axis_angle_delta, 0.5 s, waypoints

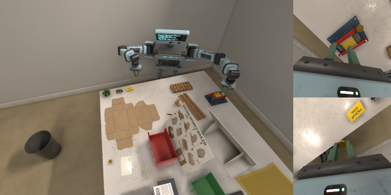R 501 -317 157, 1 1 -100, 0 -100 -1, 25. L 606 539 142, 0 0 -100, -43 -90 0, 34. Base. Camera 1603 19 1107, -64 -14 -75, -18 98 -3

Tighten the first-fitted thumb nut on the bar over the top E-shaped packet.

right position: 0.0 0.0 0.0; gripper: 0.0
left position: 1.0 -2.2 -0.4; rotation: 0.00 0.00 1.00 57.2
base: 0.0 0.0 0.0
